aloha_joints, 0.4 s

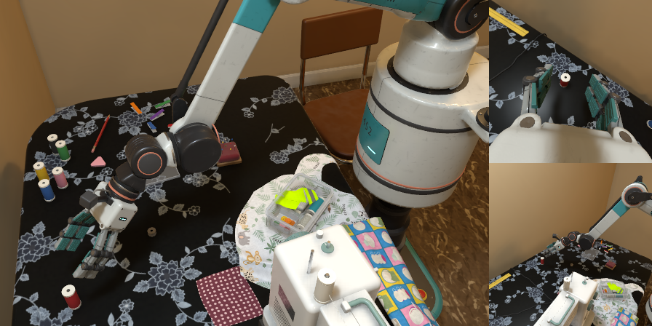R joints -8 71 150 17 44 157, 879 178 132, 67 31 -67, 41 -91 0, 74. Torso joints 253. Camera 706 794 942, -20 -69 -70, -96 26 1
[-0.145, 1.235, 2.624, 0.301, 0.775, 2.735, 0.62, 0.253]

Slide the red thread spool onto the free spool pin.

[-0.167, 1.351, 2.595, 0.278, 0.762, 2.762, 0.41, 0.253]
